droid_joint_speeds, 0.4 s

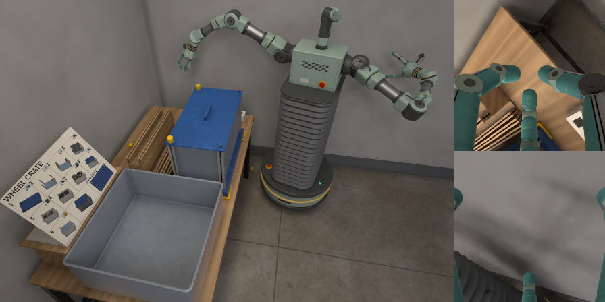R joints 122 123 -112 119 -50 60 -112, 332 -411 1043, 70 70 -13, 27 -43 -86, 142, tips 0 -82 146, 71 41 146, -71 41 146. L joints 11 123 -108 66 -16 35 -105, -98 878 948, -20 41 -89, 98 -1 -22, 24, tips 0 20 146, 17 -10 147, -17 -10 146. Torso joints 295. Base. Camera -1625 -273 1892, 64 35 -68, 46 -89 -3

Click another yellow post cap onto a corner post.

[0.00, 0.00, 0.00, 0.00, 0.00, 0.00, 0.00, 0.00, 0.000, 0.000, 0.000, 0.000, 0.000, 0.000, 0.000, 0.000, 0.000, 0.04, -0.47, -0.01, 0.05, 0.31, -0.41, 0.04, 0.83, 0.000, 0.000, 0.000, 0.000, 0.000, 0.000, 0.000, 0.000, 0.000, 0.001, 0.000, 0.000, 0.000]
